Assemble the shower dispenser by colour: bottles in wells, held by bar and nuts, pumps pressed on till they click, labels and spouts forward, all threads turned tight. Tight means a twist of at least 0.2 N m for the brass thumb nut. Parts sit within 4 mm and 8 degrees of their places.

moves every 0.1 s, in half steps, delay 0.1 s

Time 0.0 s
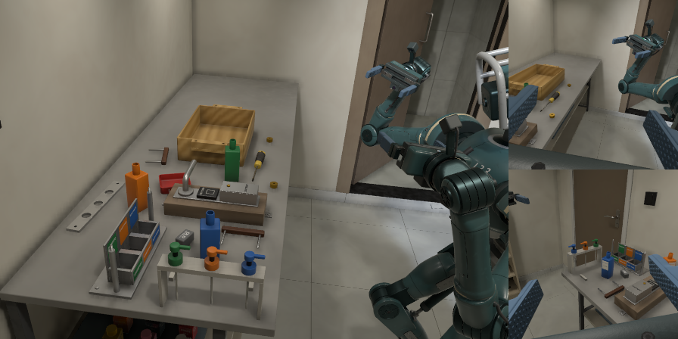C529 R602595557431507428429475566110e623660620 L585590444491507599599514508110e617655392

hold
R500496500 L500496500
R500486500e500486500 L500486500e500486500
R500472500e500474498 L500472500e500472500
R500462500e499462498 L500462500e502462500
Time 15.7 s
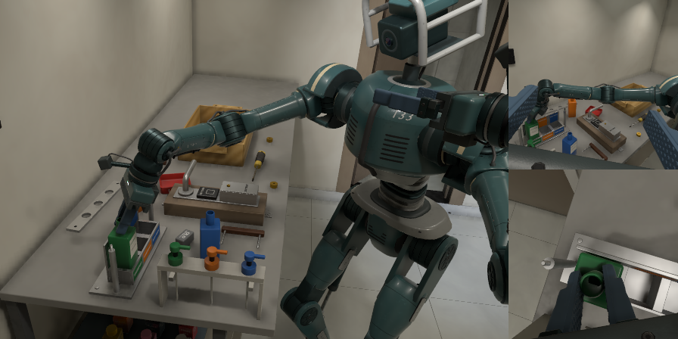C529 R433656446460590483460500591021e489622521 L560553404436507576576514563110e616619380

hold
R500504500
hold
R500504500500500498523
hold
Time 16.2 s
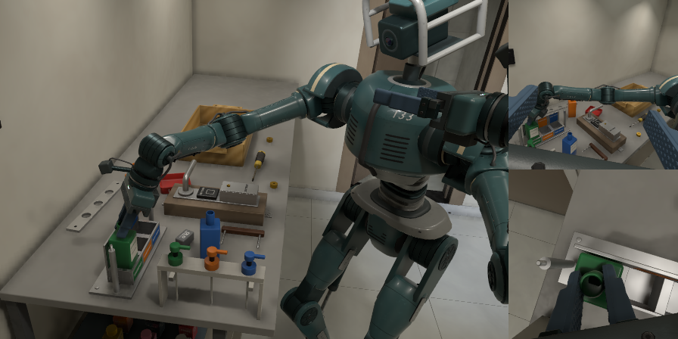C529 R433658446460590482460500591021e490623521 L560553404436507576576514563110e616619380

hold
hold
hold
hold
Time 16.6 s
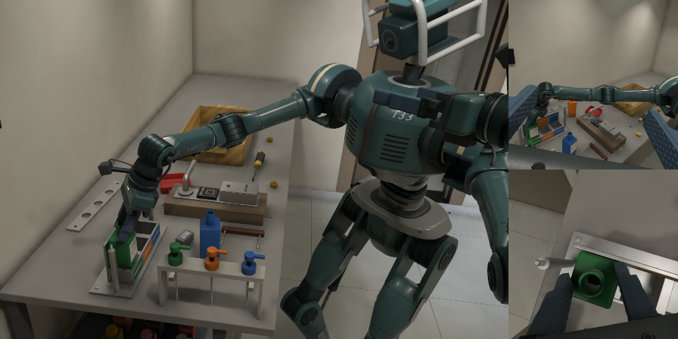C529 R433659446461590483460500591044e490623521 L560553404436507576576514563110e616619380

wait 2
R500478500
R502454500
R514434503500494500500e493482504
R531430509500486498500e492488517
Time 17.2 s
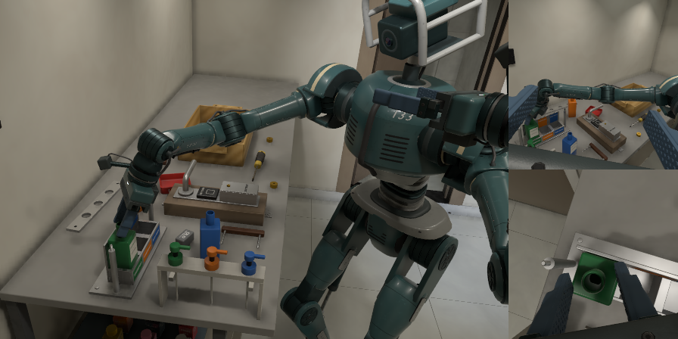C529 R433654446461590482459500591044e489621521 L560553404436507576576514563110e616619380

R555450521500478498500
R573480529502470499500
R583496532503466497500
R585498530503464495500
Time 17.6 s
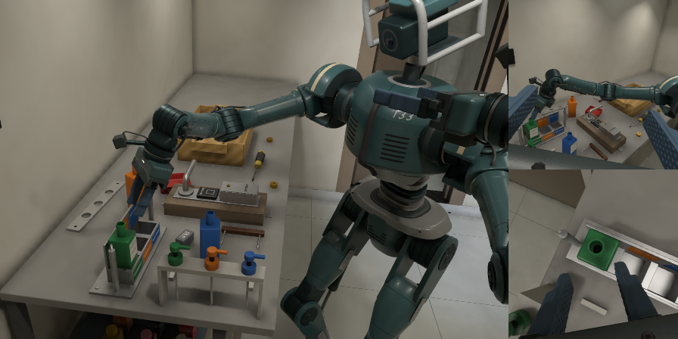C529 R444643450465591477446500584044e487622528 L560553404436507576576514563110e616619380

R585498530503464495500
R587498530503464497500
R585498530503464497500
R585500532505464497500
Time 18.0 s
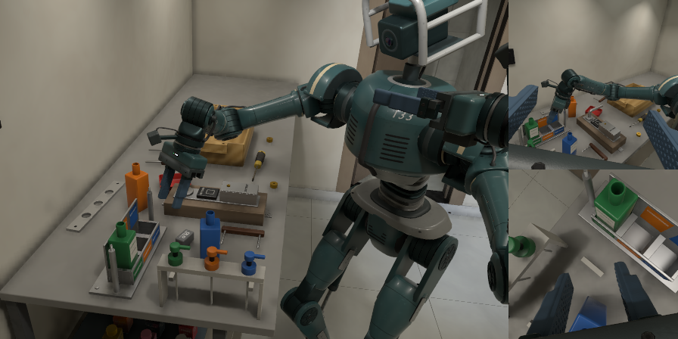C529 R465642458474592470423500564044e487626542 L560553404436507576576514563110e616619380

R582506529505466497500
R574516527503470497500
R547528517503480497500
R519534506
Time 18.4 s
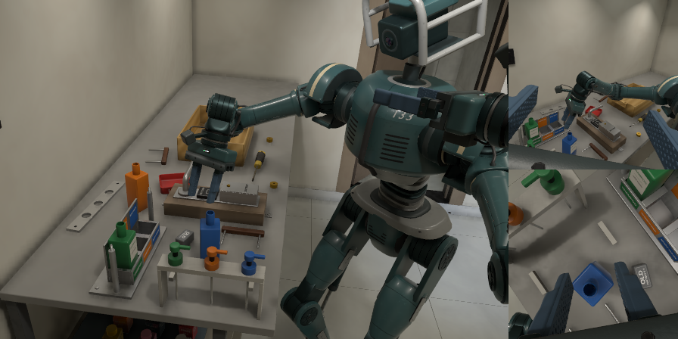C529 R481644464483593467410499545044e488629549 L560553404436507576576514563110e616619380

R504526501
Re504510501
hold
hold
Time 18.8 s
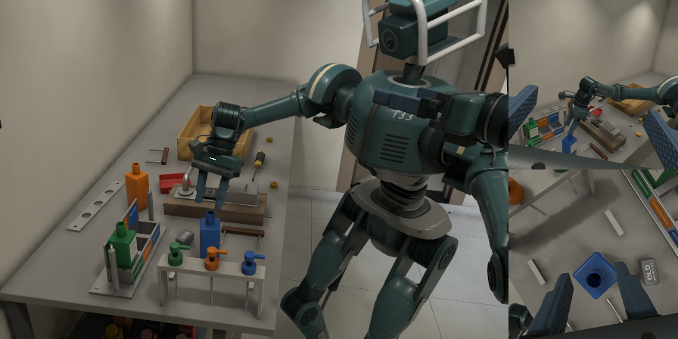C529 R482648464484593468410500543044e489631549 L560553404436507576576514563110e616619380

R502516500500496500500
R504532501500494498500
R503542503500496498500
R501542502500498500500
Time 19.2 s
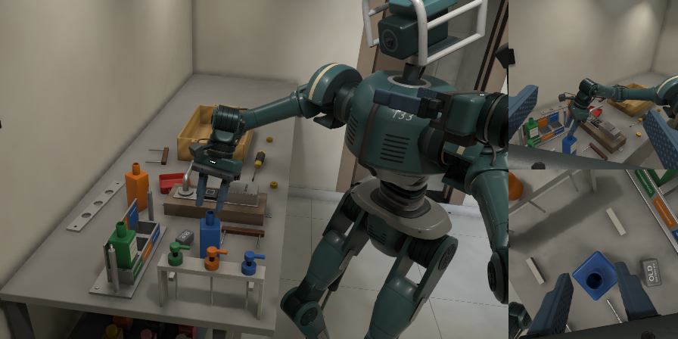C529 R483651464485593467409500541044e490632551 L560553404436507576576514563110e616619380

R502540500
R500530500
R500518500
hold
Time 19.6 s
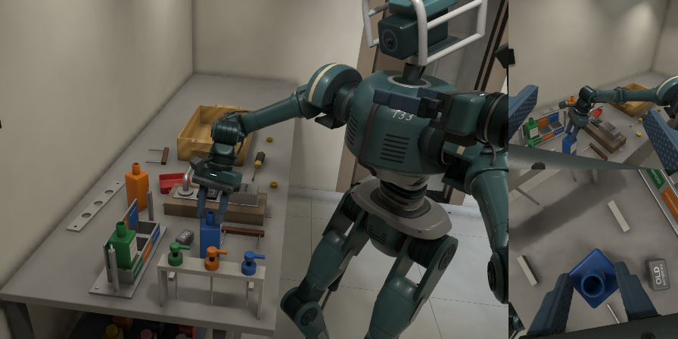C529 R483660465486593467408500540044e491635553 L560553404436507576576514563110e616619380

hold
hold
R500500500500500500460
R500500500500500500460
R500500500500500500460
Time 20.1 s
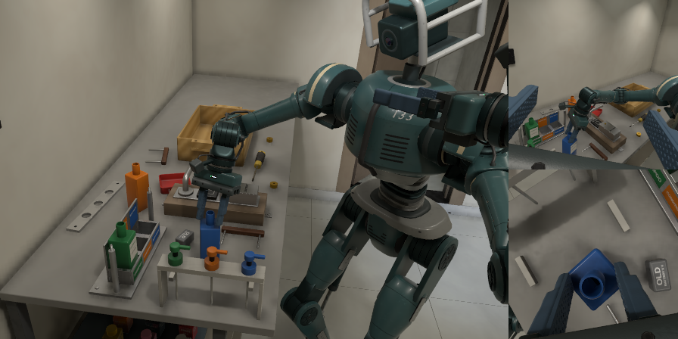C529 R483660464486593467408500540035e491635553 L560553404436507576576514563110e616619380

R500500500500500500465
hold
hold
R500488500
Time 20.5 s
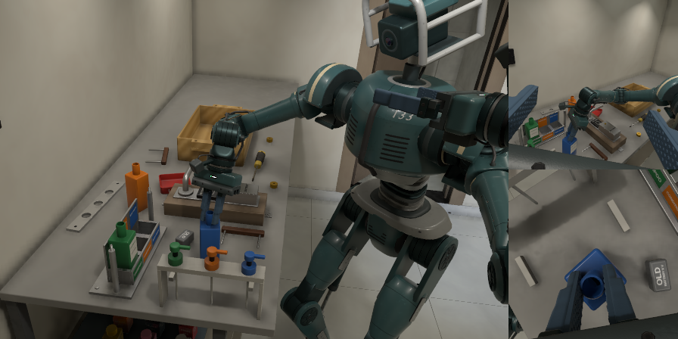C529 R483660464486593467408500540021e491635553 L560553404436507576576514563110e616619380

R500468500
R500442500
R498418501
R485406505500502500500e477450482
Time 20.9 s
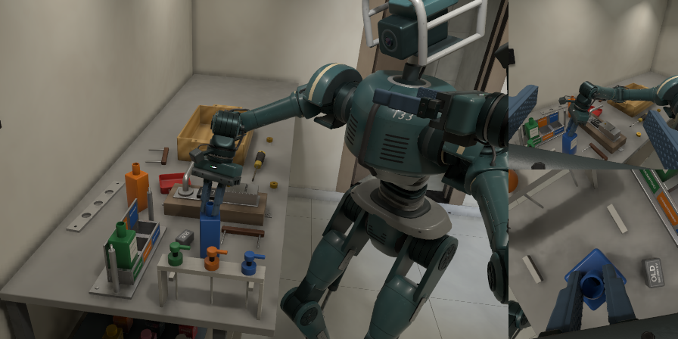C529 R483649465486593467408500540021e489631550 L560553404436507576576514563110e616619380

R469408509500504500500e476438497
R449418517500508500500e478430513
R429440525500510500500e486442517
R413462531498512500500
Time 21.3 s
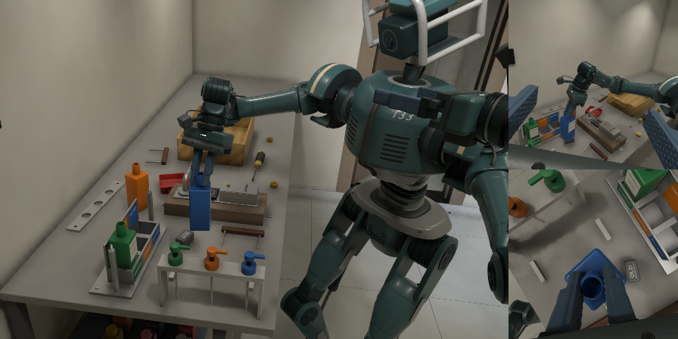C529 R472632468484593468411500545021e485617551 L560553404436507576576514563110e616619380

R404482533498514500500
R402496535500514502500
R404508535501514502500
R417524530500514502500
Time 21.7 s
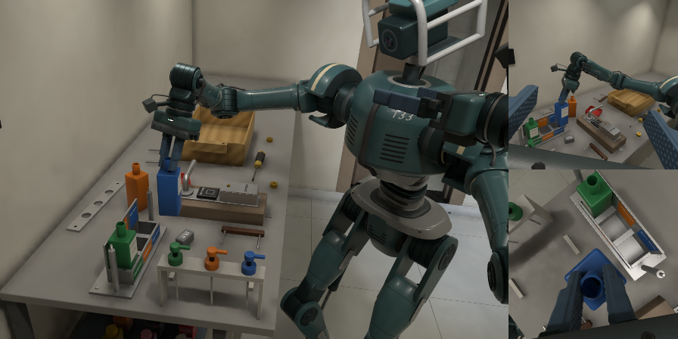C529 R451630475481593470415500553021e484614555 L560553404436507576576514563110e616619380

R435548524500510500500
R457560517500506500500
R480552508
R496532501
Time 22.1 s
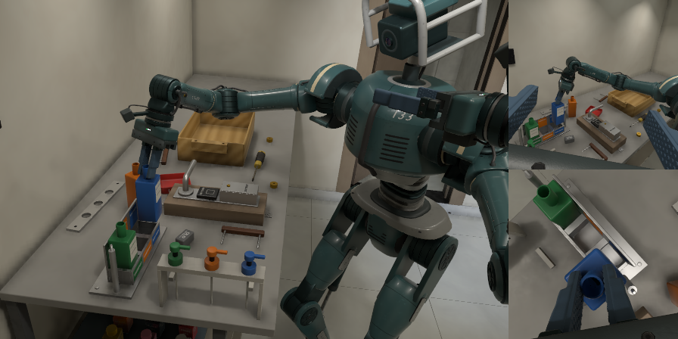C529 R441641479480593470418501558021e485617557 L560553404436507576576514563110e616619380

hold
hold
hold
R485510501502502500500
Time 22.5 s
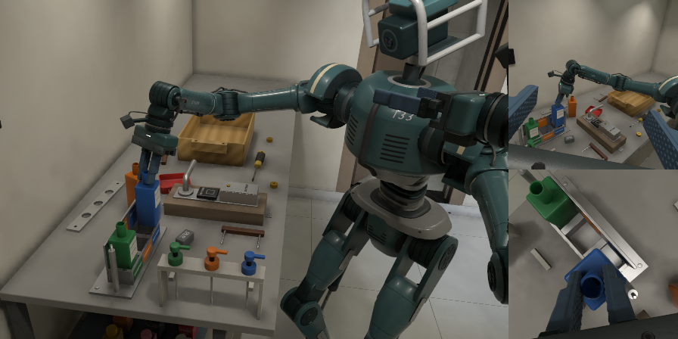C529 R441642479479593470418500558021e486618558 L560553404436507576576514563110e616619380

R471520501
R477528501
R489534502
R498546501
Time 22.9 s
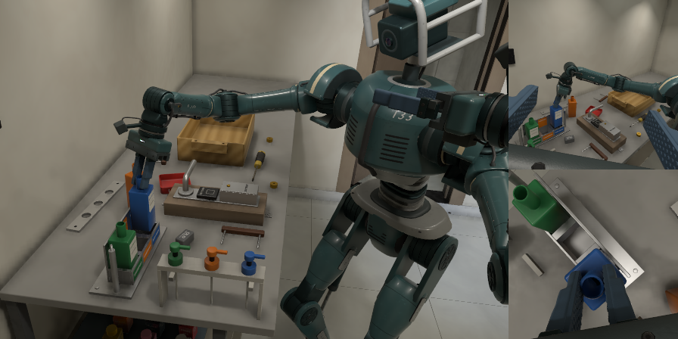C529 R437648479479594471419500558021e486620556 L560553404436507576576514563110e616619380

R500554500
R502548500
R500532500
R500516500
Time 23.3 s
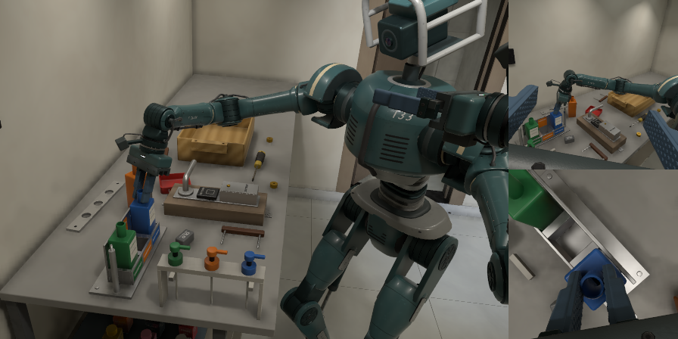C529 R437657479479593471419500559021e487623558 L560553404436507576576514563110e616619380

hold
hold
R500504500500500500523
hold
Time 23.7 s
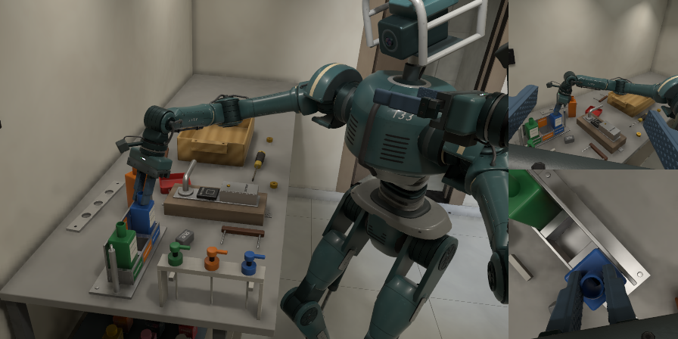C529 R437658479479593471419500559021e487623558 L560553404436507576576514563110e616619380

hold
hold
hold
hold
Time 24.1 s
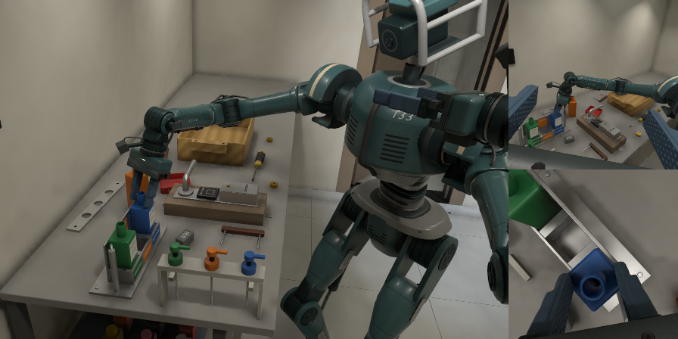C529 R437659479479593471419500559044e487623558 L560553404436507576576514563110e616619380

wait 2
R500478500
R500456502
R497434512500498500500
R491428529500494500500
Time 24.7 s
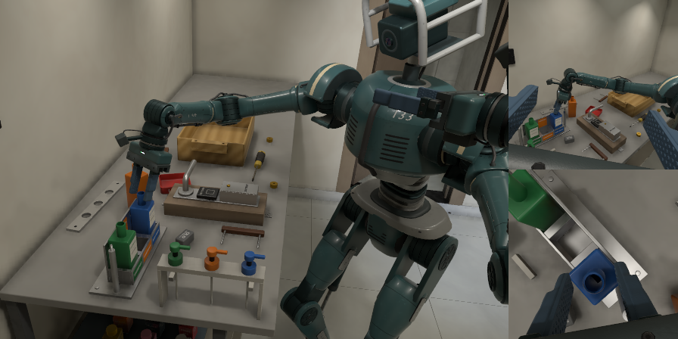C529 R437651480479593471419500558044e486620558 L560553404436507576576514563110e616619380

R481448557500488500500
R473478582500484500500
R470492596500482500500
R470494596500482500500
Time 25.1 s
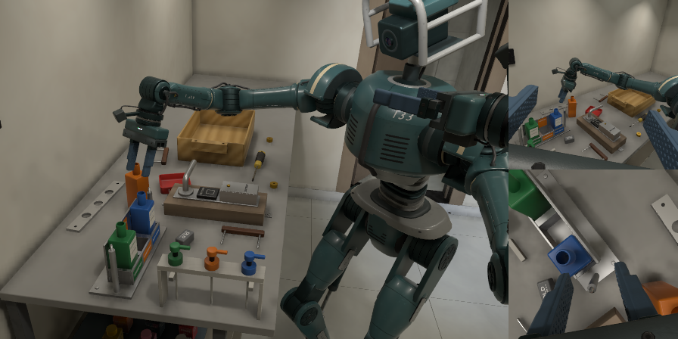C529 R432643496482593469413499549044e488616568 L560553404436507576576514563110e616619380

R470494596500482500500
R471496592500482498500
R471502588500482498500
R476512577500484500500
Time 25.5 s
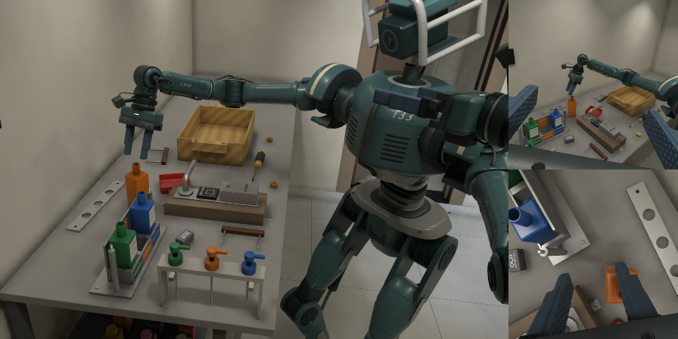C529 R426642514487593467408500538044e490614575 L560553404436507576576514563110e616619380

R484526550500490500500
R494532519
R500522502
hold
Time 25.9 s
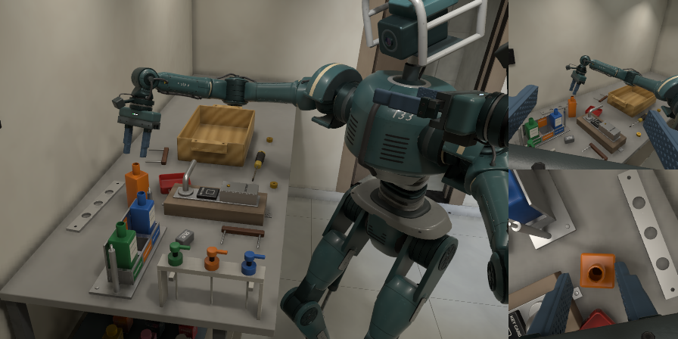C529 R423648522489593466405501532044e492614579 L560553404436507576576514563110e616619380

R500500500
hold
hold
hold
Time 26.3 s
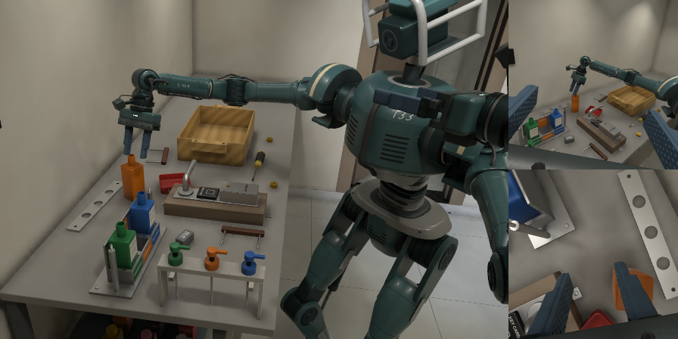C529 R423648522489593466405500532044e492614579 L560553404436507576576514563110e616619380

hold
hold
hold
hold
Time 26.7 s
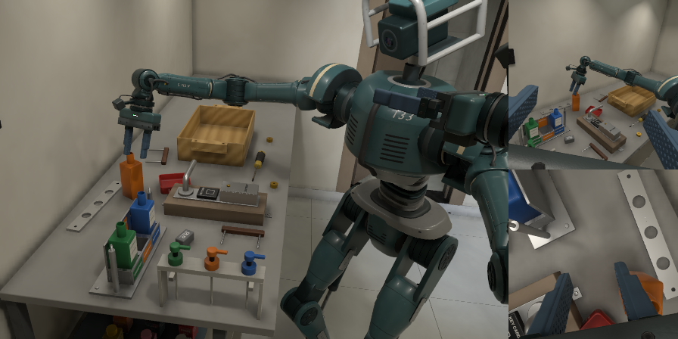C529 R423648522489593466405500533044e492614579 L560553404436507576576514563110e616619380

hold
R487500520498500501500
R474502543495498503500
R461504569493498504500
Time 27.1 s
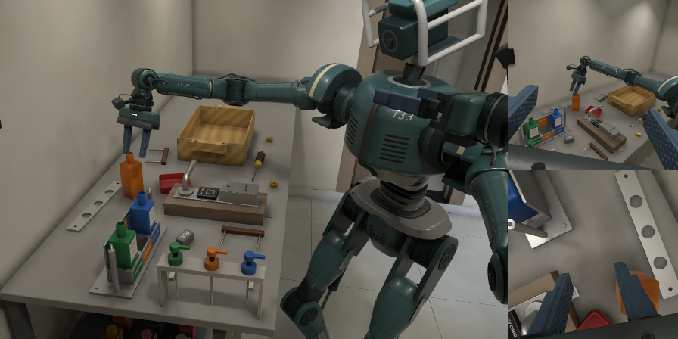C529 R421648525488593465405500532044e492614579 L560553404436507576576514563110e616619380

R456512576491498504500
R469532554
R487550520
R497554503
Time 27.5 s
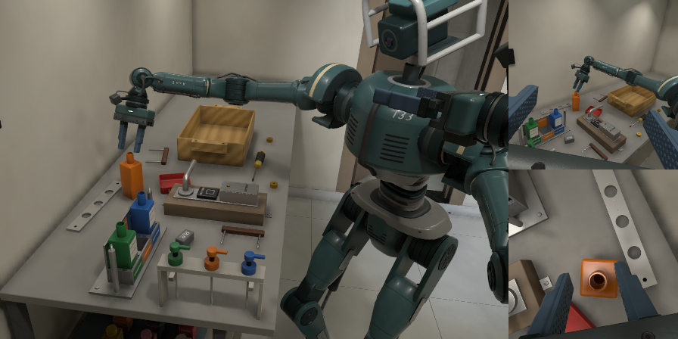C529 R414654538487591460405500531044e493614581 L560553404436507576576514563110e616619380

R500544502
R500524500
hold
hold
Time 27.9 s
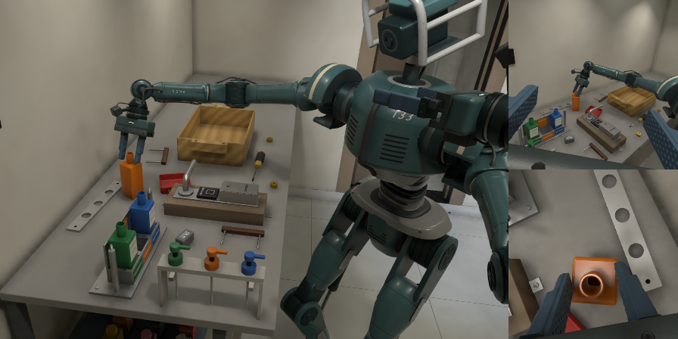C529 R414660538487591460405500531044e493616581 L560553404436507576576514563110e616619380

hold
R500500500500500500460
R500500500500500500460
R500500500500500500460
hold
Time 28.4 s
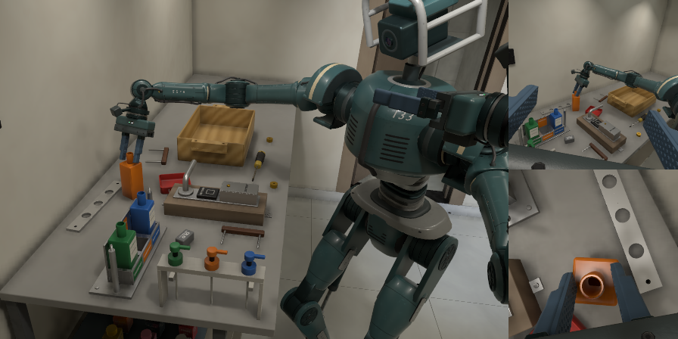C529 R414660538487591460405500531032e493616581 L560553404436507576576514563110e616619380

hold
hold
R500496500
R500476500
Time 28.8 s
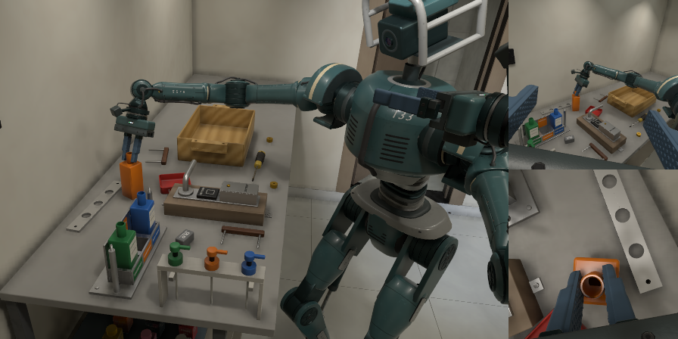C529 R414660538487591460405500531021e493616581 L560553404436507576576514563110e616619380

R500452500
R500422500
R500402500
R500392498498502500500
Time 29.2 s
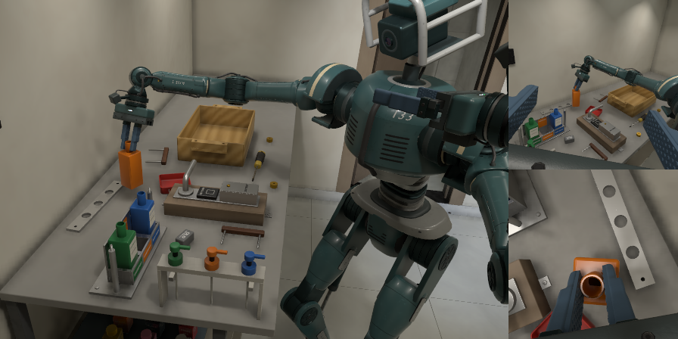C529 R414648538486591461405499531021e492613580 L560553404436507576576514563110e616619380

R501392494
R506392485500506500500
R508394475500510500500
R511402460500516500500
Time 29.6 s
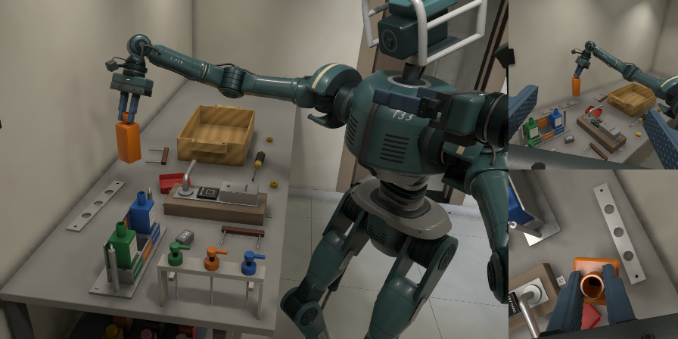C529 R414624536485591461406500534021e490605577 L560553404436507576576514563110e616619380

R517412446500522500500
R522426431500528500500
R525442420500532500500
R527462412498534500500
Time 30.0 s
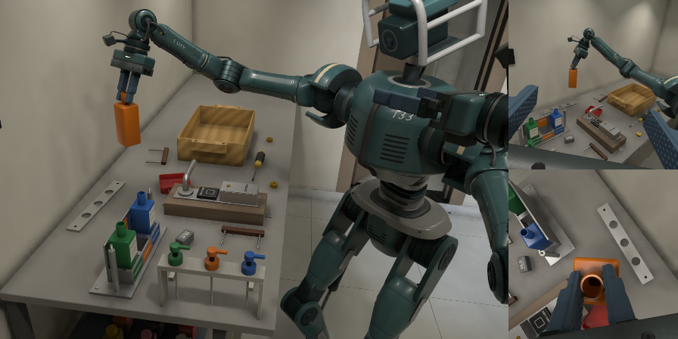C529 R419605521477591465415499553021e486599569 L560553404436507576576514563110e616619380

R529478408498536500500
R529490410500538500500
R529496408500538500500
R529500410498538500500
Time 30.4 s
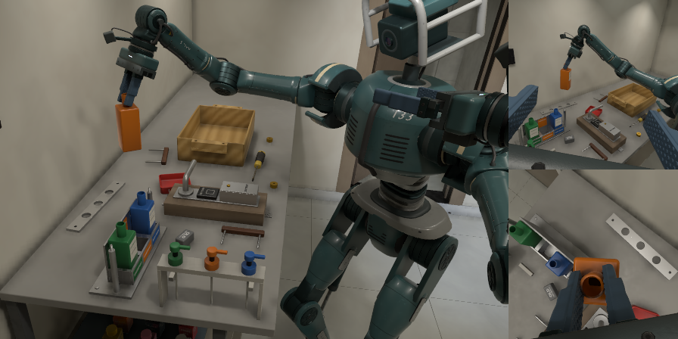C529 R426602501468591472433499575021e484598560 L560553404436507576576514563110e616619380

R529502412498538500500
R529508410498536500500
R530518413500536500500e496492437
R530532417500536500500
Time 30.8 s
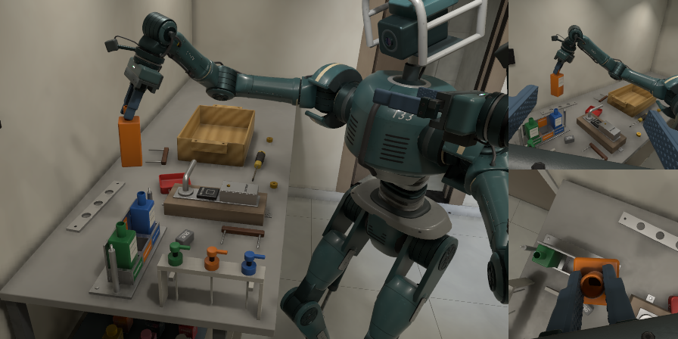C529 R431603484462591480453500588021e483598549 L560553404436507576576514563110e616619380

R526546422500534500500
R524562434500528500500
R519574445500522500500
R513582460498516500500
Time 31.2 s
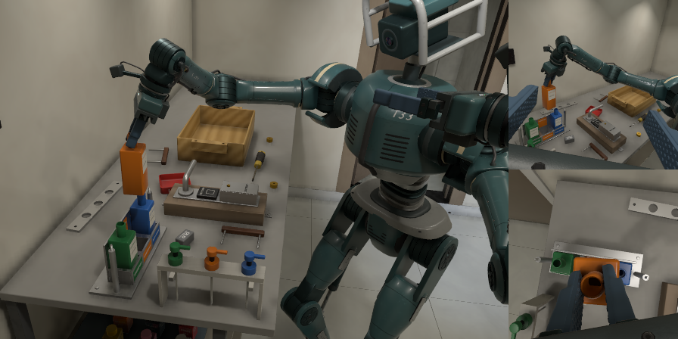C529 R437617467458590491477500597021e483602535 L560553404436507576576514563110e616619380

R511586472498512500500
R506588483500508500500
R504584491500504500500
R503570497
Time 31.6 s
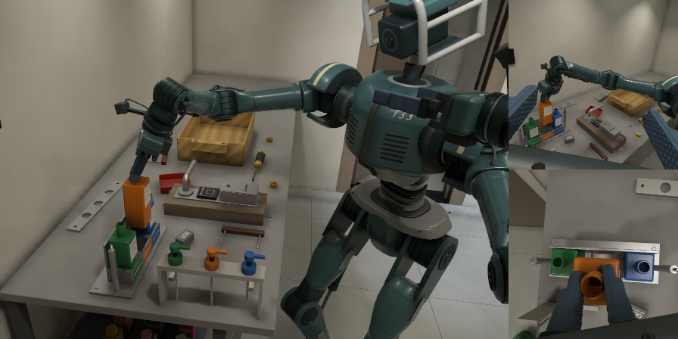C529 R439633463458591493483500599021e484609534 L560553404436507576576514563110e616619380

R500550500
R500524502
hold
R500498500
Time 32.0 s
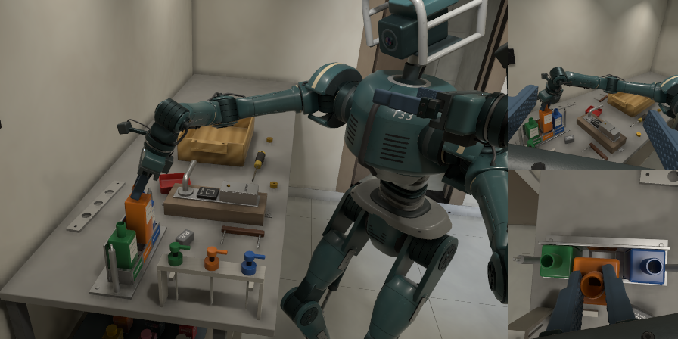C529 R439642463458591493484500599021e484614535 L560553404436507576576514563110e616619380

hold
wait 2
R485510503502502500500
R470520503
R477528503
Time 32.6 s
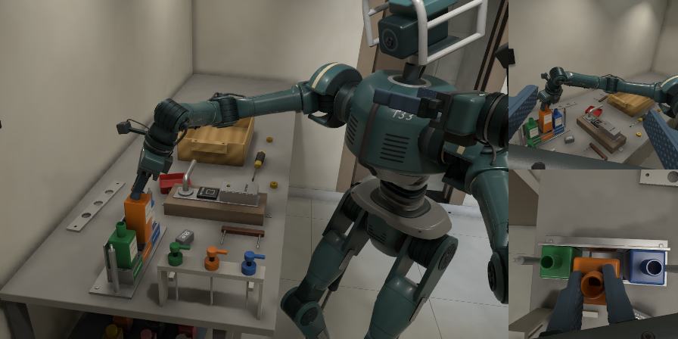C529 R437644463458591494484499599021e484615534 L560553404436507576576514563110e617619380

R489536502
R498546500502500500500
R500554500
R500548500500500500500
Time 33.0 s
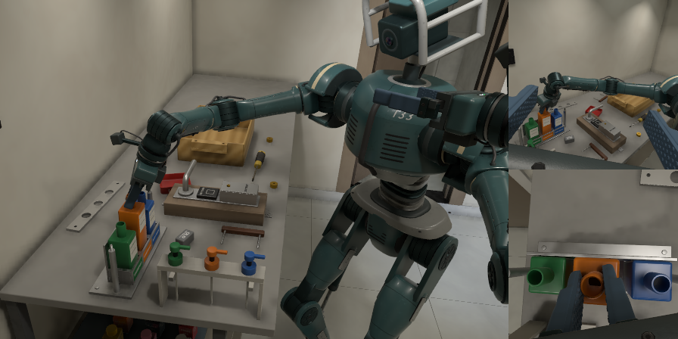C529 R434651463458591494484499599021e485617535 L560553404436507576576514563110e616619380

R500534500
R500516500
hold
hold
